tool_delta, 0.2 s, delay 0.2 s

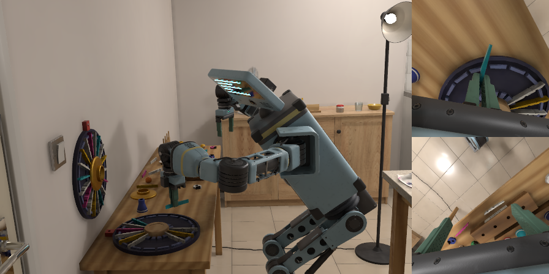R 79 463 2104, 1 100 0, -52 0 -85, 110. L -150 608 1525, 1 100 1, 56 1 -83, 6. Base. Camera 678, -1 23 97, 100 5 0

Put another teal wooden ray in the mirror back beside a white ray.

R500500500 L429549499500499465494 B500500500
